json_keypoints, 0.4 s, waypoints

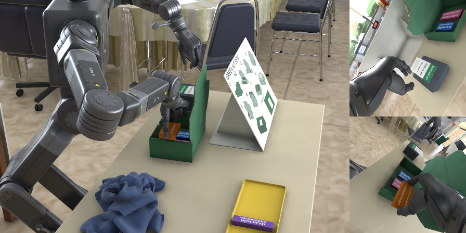R 286 -171 120, 0 -1 -100, 28 96 -1, 81, tips 16 -2 125, 24 96 127, 6 94 125, -10 43 56, -22 42 51. L 370 264 174, 6 15 -99, -70 71 7, 26, tips 15 -27 124, 24 -67 125, 6 -67 125, -10 -40 66, -21 -40 60. Base. Camera 256 -1557 869, 3 89 -46, 100 -3 0
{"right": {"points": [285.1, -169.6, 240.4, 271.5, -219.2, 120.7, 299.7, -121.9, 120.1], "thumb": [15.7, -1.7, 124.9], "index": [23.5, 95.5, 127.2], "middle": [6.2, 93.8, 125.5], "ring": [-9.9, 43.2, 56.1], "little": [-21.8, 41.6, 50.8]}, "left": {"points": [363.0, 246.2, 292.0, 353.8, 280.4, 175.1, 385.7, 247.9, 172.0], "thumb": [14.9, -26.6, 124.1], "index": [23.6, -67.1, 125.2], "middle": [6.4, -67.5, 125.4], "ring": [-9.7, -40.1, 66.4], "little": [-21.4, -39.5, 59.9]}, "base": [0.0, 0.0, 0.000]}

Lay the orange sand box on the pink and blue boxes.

{"right": {"points": [310.2, -73.8, 233.3, 301.9, -117.3, 113.6, 326.7, -34.0, 113.2], "thumb": [14.9, 13.3, 125.9], "index": [23.6, 93.1, 126.6], "middle": [6.1, 88.0, 125.2], "ring": [-10.0, 43.4, 56.1], "little": [-21.1, 40.8, 51.4]}, "left": {"points": [363.5, 246.9, 291.6, 354.1, 281.1, 174.7, 386.3, 248.5, 171.6], "thumb": [15.0, -26.4, 124.1], "index": [23.6, -67.3, 125.3], "middle": [6.6, -68.0, 124.9], "ring": [-9.7, -39.7, 65.9], "little": [-21.2, -39.5, 60.0]}, "base": [-0.1, 0.2, 0.000]}
